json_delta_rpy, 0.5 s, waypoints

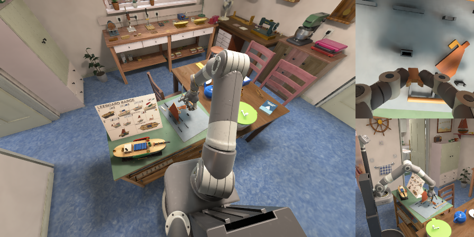R 647 -90 89, 2 10 -100, 90 43 6, 11, tips 0 -20 175, 30 106 171, 0 15 178, -30 102 173. Camera 11 142 869, 56 -11 -82, -20 -98 0

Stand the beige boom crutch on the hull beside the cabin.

{"arm": {"position": {"x": -6.4, "y": 12.0, "z": 131.7}, "rotation": {"roll": 0.0, "pitch": 0.1, "yaw": -0.1}, "grip": 0.00, "thumb": {"thumb_x": 0.0, "thumb_y": 9.8, "thumb_z": -3.9}, "index": {"index_x": 0.0, "index_y": -6.1, "index_z": 3.2}, "middle": {"middle_x": 0.0, "middle_y": -16.9, "middle_z": -7.2}, "ring": {"ring_x": 0.0, "ring_y": -4.7, "ring_z": 2.5}}}
